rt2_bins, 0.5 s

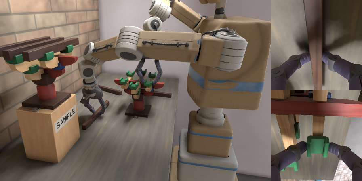R 292 74 181, 0 26 -97, -100 2 0, 30, tips 0 -23 146, 0 24 146. L 525 112 22, -2 -26 -97, 100 -6 0, 12, tips 0 14 145, 0 -14 146. Base. Camera 160 937 487, 20 -91 -37, -98 -22 1

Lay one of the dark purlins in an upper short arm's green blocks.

0 128 128 128 128 128 128 162 128 121 128 128 133 128 128 128 128 128 128 128 255 128 128 128 128 128 128 128 128 128
